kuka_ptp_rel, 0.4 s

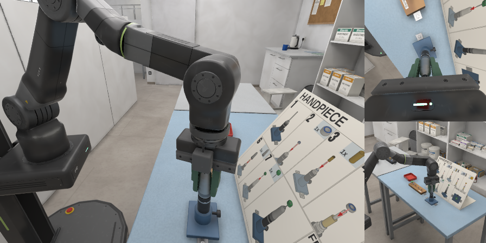R joints 31 51 53 1 76 -91, 576 -389 955, 1 1 -100, 86 -51 0, 26. Torso joints 425. Camera 486 -666 1254, 13 88 -45, 99 -15 0

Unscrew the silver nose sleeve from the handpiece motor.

PTP_REL {A1 0.03, A2 0.00, A3 -0.01, A4 -0.02, A5 -0.04, A6 -47.89}
GRIP(0.3)
